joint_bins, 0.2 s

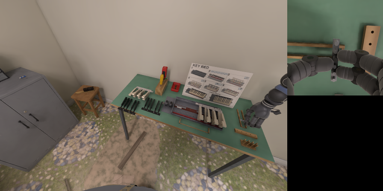R joints 108 69 -124 97 -72 4 -50, 680 -628 44, 0 0 -100, -97 23 0, 4, tips 0 -14 158, 15 12 160, -15 12 160. Torso joints 686. Base. Camera 130 0 704, 71 15 -69, 19 -98 -1

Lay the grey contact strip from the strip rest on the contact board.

136 124 126 134 124 131 137 0 128 128 128 128 128 128 128 128 128 127 128 128 128
